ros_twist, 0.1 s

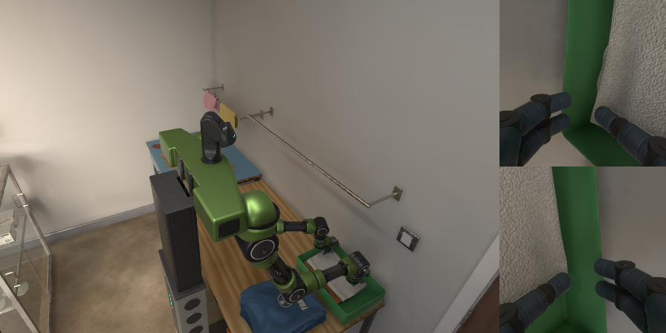R 713 -236 102, 73 13 -67, 67 1 74, 22, tips 0 -20 146, 12 19 147, -12 19 146. L 710 -23 102, 74 -5 -67, -67 -1 -74, 22, tips 0 20 145, 12 -19 147, -12 -19 147. Base. Camera -259 -795 1349, 41 74 -54, 88 -47 3

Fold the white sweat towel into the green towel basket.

right_twist: {linear: {x: -0.041, y: 0.004, z: 0.095}, angular: {x: 0.03, y: -0.08, z: 0.00}}
right_gripper: {position: 0.026}
right_thumb: {thumb_x: 0.000, thumb_y: 0.000, thumb_z: 0.000}
right_index: {index_x: 0.000, index_y: 0.000, index_z: 0.000}
right_middle: {middle_x: 0.000, middle_y: 0.000, middle_z: 0.000}
left_twist: {linear: {x: -0.048, y: -0.002, z: 0.106}, angular: {x: 0.00, y: 0.00, z: 0.00}}
left_gripper: {position: 0.026}
left_thumb: {thumb_x: 0.000, thumb_y: 0.000, thumb_z: 0.000}
left_index: {index_x: 0.000, index_y: 0.000, index_z: 0.000}
left_middle: {middle_x: 0.000, middle_y: 0.000, middle_z: 0.000}
cmd_vel: {linear: {x: 0.000, y: 0.000}, angular: {z: 0.00}}
